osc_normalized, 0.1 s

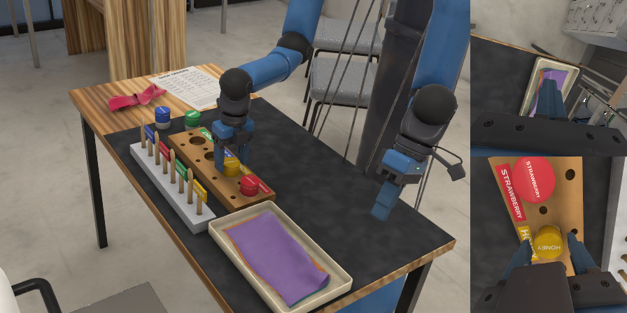R 462 -45 64, 0 0 -100, 100 -4 0, 60. L 412 384 188, 40 6 -91, 90 12 41, 0. Base. Camera 1084 809 790, -50 -67 -56, -82 57 6

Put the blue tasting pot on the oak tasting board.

[-0.004, -0.008, 0.045, 0.000, 0.000, 0.000, -0.37, 0.000, 0.000, 0.000, 0.000, 0.000, 0.000, 1.00, 0.000, 0.000, 0.000]
